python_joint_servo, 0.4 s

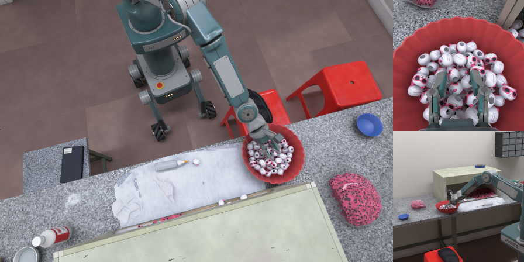R joints -14 62 68 115 5 60, 786 211 59, 74 27 -62, 35 -94 1, 34. Camera 826 -70 813, -29 8 -95, 41 91 -5
arm.servo_j([-0.246, 1.081, 1.193, 2.014, 0.093, 1.051])
arm.gripper.move(0.034)

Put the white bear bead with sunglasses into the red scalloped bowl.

arm.servo_j([-0.243, 1.000, 1.273, 1.948, 0.099, 1.121])
arm.gripper.move(0.055)
